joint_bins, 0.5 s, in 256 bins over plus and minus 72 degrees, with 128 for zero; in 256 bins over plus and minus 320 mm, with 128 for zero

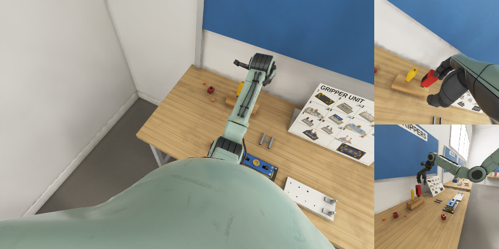R joints 12 34 81 -11 -79 16, 775 -163 265, 2 -1 -100, 87 -49 2, 60, tips 19 16 149, 30 96 150, 8 96 150, -13 48 79. Torso joints 828. Base. Camera 95 16 942, 49 12 -86, 24 -97 0

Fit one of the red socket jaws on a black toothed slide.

115 99 170 109 107 153 134 128 128 128 128 128 128 128 128 128 128 128 128 128 128 128 128
